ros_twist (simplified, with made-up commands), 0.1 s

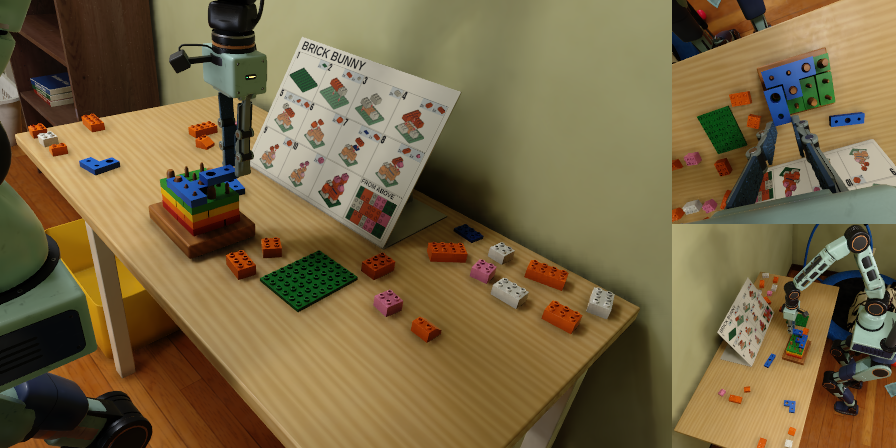R 428 147 144, -1 0 -100, 3 100 0, 28. Base. Camera -1 -557 539, 59 61 -53, 75 -66 7

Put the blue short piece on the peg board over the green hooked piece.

twist: {linear: {x: 0.000, y: -0.002, z: -0.021}, angular: {x: 0.00, y: 0.00, z: -0.09}}
gripper: {position: 0.020}
cmd_vel: {linear: {x: 0.000, y: 0.000}, angular: {z: 0.00}}
